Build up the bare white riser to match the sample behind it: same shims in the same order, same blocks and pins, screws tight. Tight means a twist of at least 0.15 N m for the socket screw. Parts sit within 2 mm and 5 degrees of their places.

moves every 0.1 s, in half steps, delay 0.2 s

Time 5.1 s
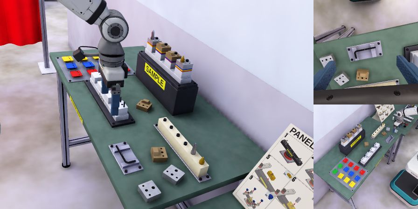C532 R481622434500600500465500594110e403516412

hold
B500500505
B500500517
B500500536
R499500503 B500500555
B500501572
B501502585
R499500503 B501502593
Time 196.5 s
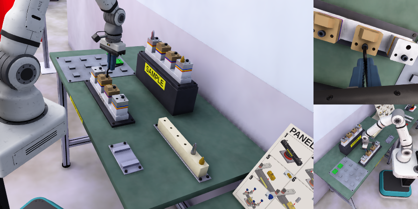C532 R470646540499600499424500565005e430521489

R505500496500530500500
R505500493500544500500
R507500492500552500500
R509500487499562498500
R510500484499566498500
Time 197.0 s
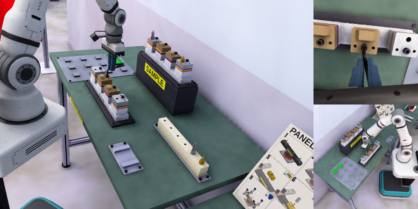C532 R470647539498600500442499581007e431521489

R508500480499568498500
R509500478497570499500
R508500476497566499500
R508500474497560499500
R506500475496552500500
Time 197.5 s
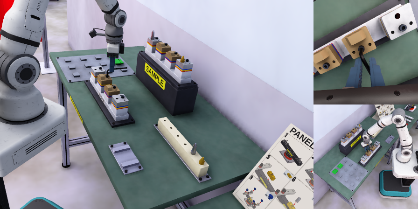C532 R470647538498600501497499600014e431521487

R505500473496544500500
R506500475496528500500
hold
hold
R505500482495482498500
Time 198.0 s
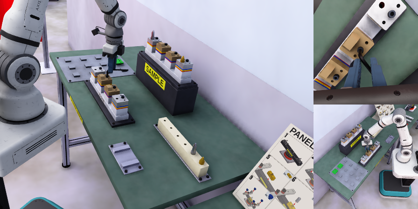C532 R471647537498600503530498595017e430520486

R507500486495458498500
R506500490495448498500
R505500496496446500500
R502500499497446499500
R501496502497450499500
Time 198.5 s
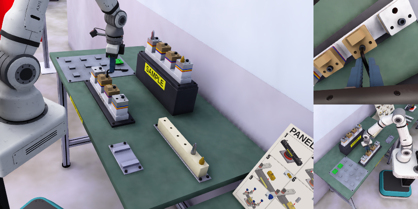C532 R471647537498600501498499600009e431521487

R501482502497470499500
R503466496499488498500
R511462481500496500500
R522470467500496500500
R539490446500492500500
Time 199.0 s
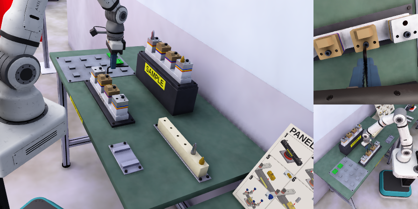C532 R472642536499600500468500595005e429520486

R548510428498490501500
R543522433498490501500
R532524451499492498500
R517520474
R506512490
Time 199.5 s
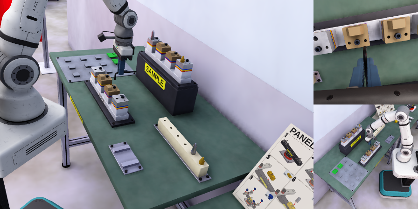C532 R482642521498600500461499592005e432519479

hold
R500502500
hold
R500500500
hold
hold
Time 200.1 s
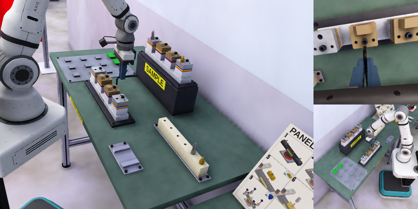C532 R483645519499600499460500592005e434519479

R492502497
R486504493500498500500
R488504494
R496506497
R500506500
R500506500
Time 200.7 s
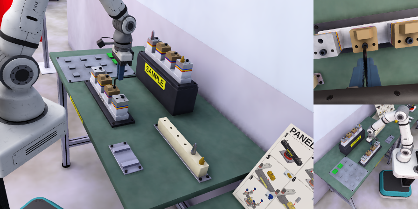C532 R481646518499600499459500591005e433519479

R500504500
R500504500
R500504500
R500504500500502500500
R501502497500516500500
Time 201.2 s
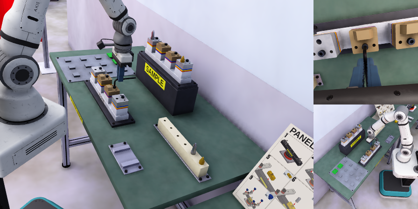C532 R481647518499600499459500591005e434519479

R502500495500532500500
R503500492500546500500
R502500490500556500500
R501500488500560500500
R498500487500560500500
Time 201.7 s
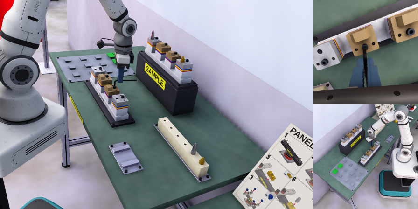C532 R482648517498600500485500599005e434519479

R499500489499552498500
R497500490499542498500
R498498492500526500500
hold
R499498494498504501500
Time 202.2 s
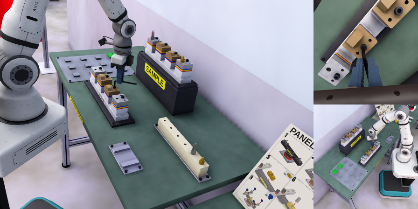C532 R482648515499600501529499596007e434519478

hold
hold
R499498498498476501500
R501496502498454501500
R501484502498464501500
R502470499500482500500
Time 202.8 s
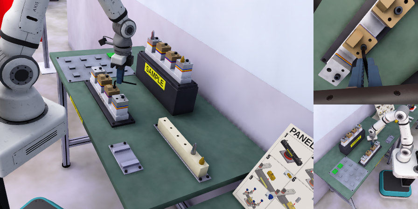C532 R482648515499600501523499597006e434519478

R504468494500480500500
R505476491500470500500
R508486489500454500500
R510494484500444500500
R511498481500438500500
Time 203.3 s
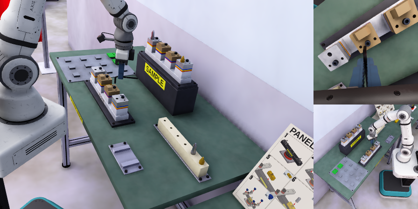C532 R482642514499600500495500600005e431517475

R511498481500438500500
R509498482499438498500
R509498482499436498500
R509496482500436500500
R511498481500438500500
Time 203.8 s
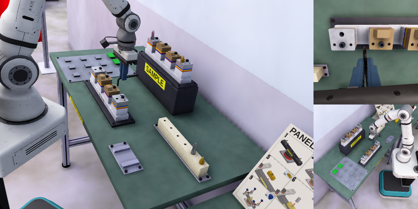C532 R485641509499600499441500581005e431517473

R511500481498440501500
R509502482498444501500
R507508488500454500500
R505512491500468500500
R502512495500482500500
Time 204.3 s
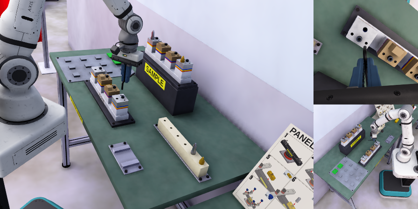C532 R488641504499600498407500536005e431517471

R501510497
R500506500
R500502500500500500500
hold
hold
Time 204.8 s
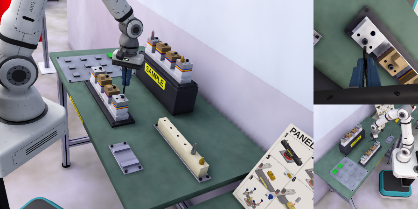C532 R488644503500600499402500520005e433518472

hold
R498502492
R495504485500498500500
R497506488
R498506496
R500506500
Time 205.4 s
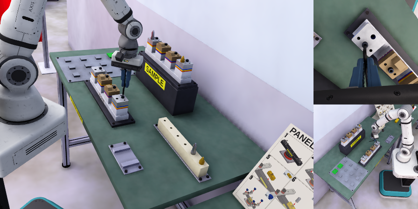C532 R488644501500600499402500519005e433517472

R500504500
R500504500
R500506500
R500506500
R500502500500502500500
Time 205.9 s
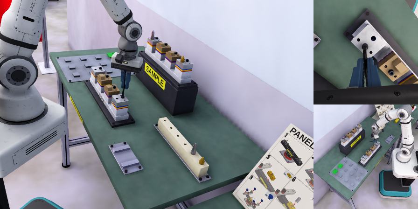C532 R488646501500600498402500519005e434518472

R502500499500514500500
R505500497500528500500
R507500497500540500500
R509500496500548500500
R509500496500552500500
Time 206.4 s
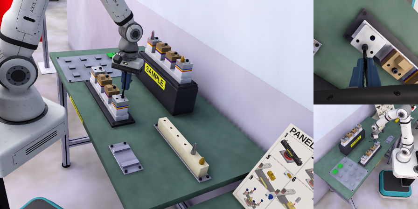C532 R489647501499600499406500533005e435518472

R510500493499552498500
R508500494499548498500
R506500495500538500500
R506500495500524500500
hold
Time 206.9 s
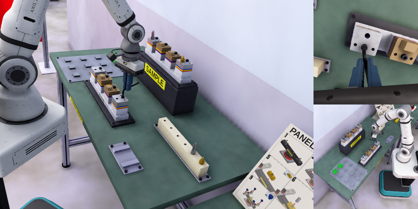C532 R490647500499600499428500570006e436518472

hold
R505500496499502498510
hold
hold
R500500500
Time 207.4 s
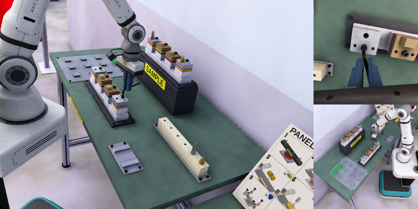C532 R491647499499600500432499574013e436518472

R499500503499498503500
R498500501502478514500
R497500499507462528500
R497502499521474539500
R496502502532494549500
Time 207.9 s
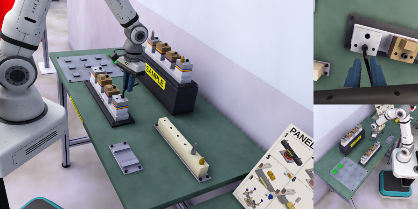C532 R490647499491600500425493566017e438519472

R497500504540504556500
R499498507544506559500
R499498507545506561500
R499498507543506562500
R499500507543508562500
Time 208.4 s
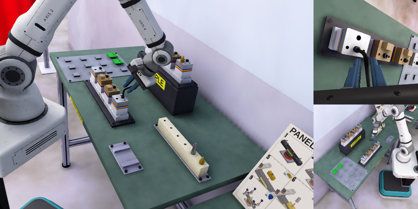C532 R490646500447579531439439551017e459529469

R501500506542508560500
R500498504540506556500
R499498503536504552500
R499498503529504542500
R499500503521502530500
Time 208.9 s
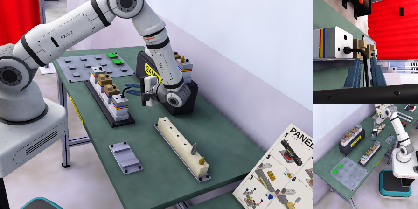C532 R490646502421523556486403520017e485552465

R498500501510502517500
R498500501503500507483
hold
hold
hold
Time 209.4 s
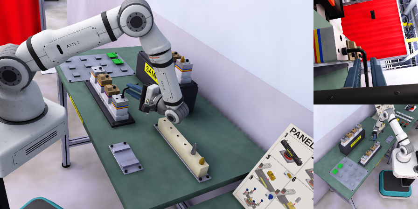C532 R490646502419500559505400506015e493565464

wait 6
R499498498
hold
hold
R499480498
R498464496499500498500
R497462490498500492500
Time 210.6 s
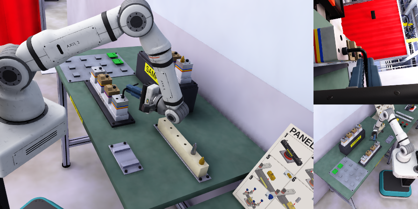C532 R490646502419500559505400506006e493565464

R499472480501500484500
R500492462501498471500
R500512445501496455500
R501524433502492444500
R502530426501488437500
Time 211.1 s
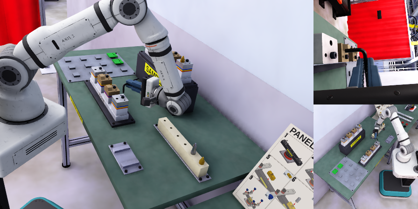C532 R490639498420511559492401506006e487555461

R503530423498484436500
R504528420497480437500
R504528420495476438500
R506528420493474439500
R506528420492472442500
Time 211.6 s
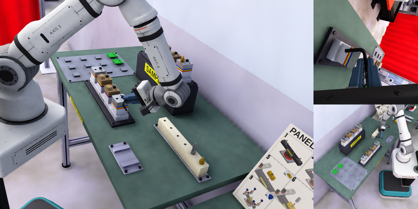C532 R491647477432554550439421502006e475541452

R507526417490468443500
R507524417487466444500
R508524419483466446500
R510522418480464450500
R510520420479462452500
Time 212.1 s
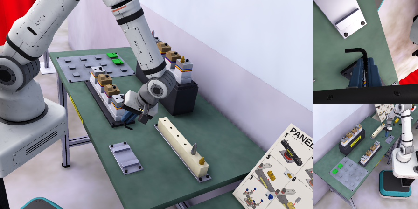C532 R492654455461587529408464485006e460529447

R508522429480466458500
R506526444480472467500
R504542463485482478500
R503558479491490486500
R502560490
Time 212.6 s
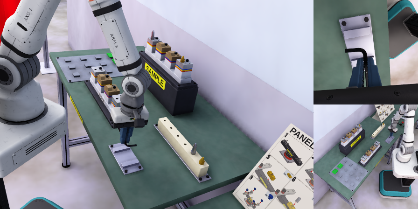C532 R494661435494600504409497458006e450523444

R499550498
R498532501
R500518500500500500510
R500508500
hold
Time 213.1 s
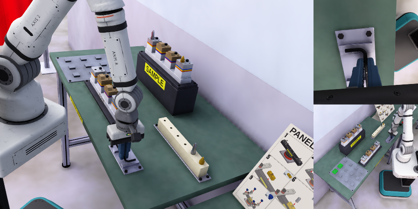C532 R494674432500600500411500454006e460530441

hold
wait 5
R501500502
hold
hold
hold
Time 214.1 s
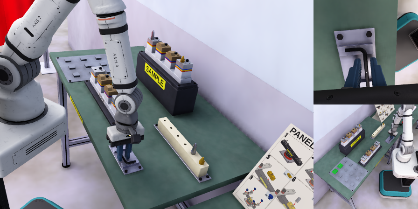C532 R494675432500600500411500454016e461530441

R502482499
R504466498500502500500
R514456498500510500500
R530458497500522500511
R554466496500536500500
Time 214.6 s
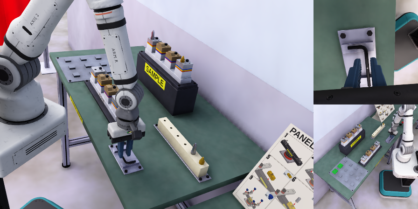C532 R495670432500600500410500456016e458528442

R573476496500550500500
R586478494500558500500
R590478493500562500500
R590476493500564500500
R592476494500564500500
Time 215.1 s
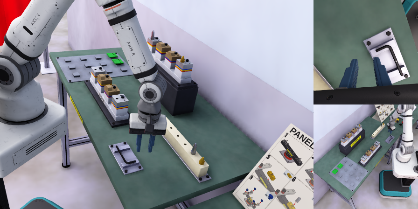C532 R513662430500600500400500497027e458528443

R592476494500564500500
R592478494500564500500
R591478492499564498500
R591480492499564498500
R586488494500560500500
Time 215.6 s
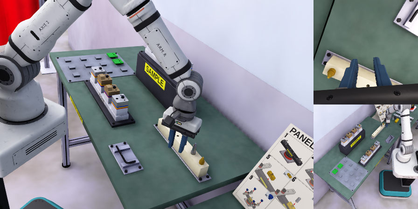C532 R538655428500600501417499555027e468535443

R575500495500554500500
R556514496499540498500
R534522497499524498500
R517520499500512500500
R506514499
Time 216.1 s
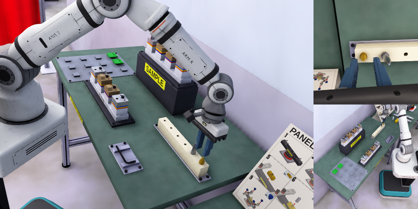C532 R558655426500600500451500587027e480547442

hold
R500502500
hold
hold
hold
R497514499
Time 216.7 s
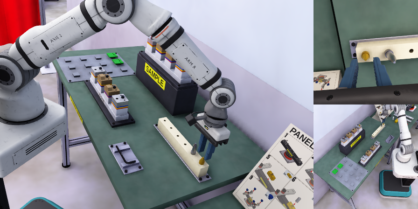C532 R559658426500600500454500589027e482550441

R499528498
R500534500
R500530500
R498524501
R500514500500500500473
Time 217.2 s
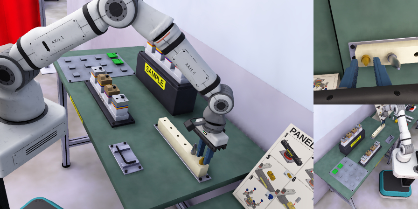C532 R559664426500600500454500589027e484552441

hold
R500500500
hold
R500498500
R500482500
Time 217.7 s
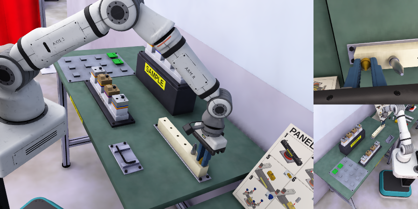C532 R559666426500600500454500589017e485554441

R498464501
R492442506
R484432512
R475436521
R468448526500500500500
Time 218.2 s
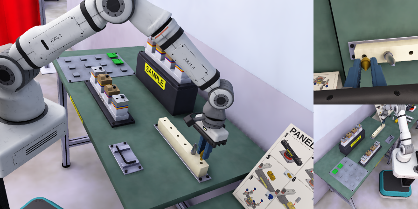C532 R558657427500600500454500589017e482550442

R472468525
R472484525
R456490539
R434488556
R416488571
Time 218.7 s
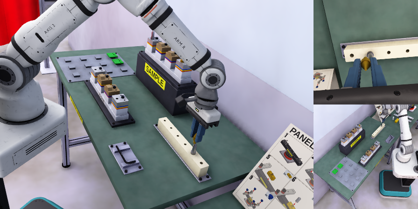C532 R550647434500600500454500589017e473539445

R408488577
R406488578
R406488578
R406488578
R406488578
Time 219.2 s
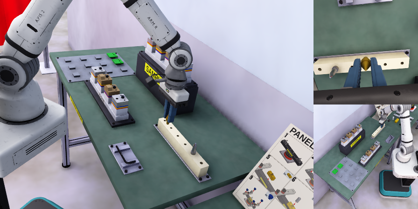C532 R526644454501600500454500589017e457527454

R407488580
R407488580
R409488579
R408490577
R415500572
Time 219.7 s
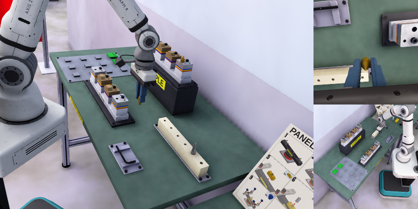C532 R501641476501600500454501589017e438518462

R426512564
R450526544
R472534525
R489528510
R498516505
